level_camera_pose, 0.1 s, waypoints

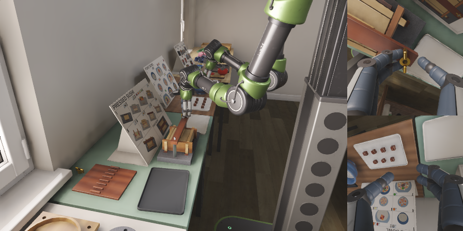R 194 418 1433, -17 96 24, -38 17 -91, 39, tips 0 -29 145, 12 28 146, -12 28 146. L 60 511 1147, 0 100 -1, -20 1 98, 24, tips 0 31 144, 12 -11 146, -12 -10 145. Base. Camera 1428, 0 41 91, 100 0 0
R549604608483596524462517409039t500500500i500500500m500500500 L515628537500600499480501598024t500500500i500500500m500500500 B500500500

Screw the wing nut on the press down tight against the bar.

R549604608483596524462517409040 L515628537500600500525500597000t500478493i500522492m500520492
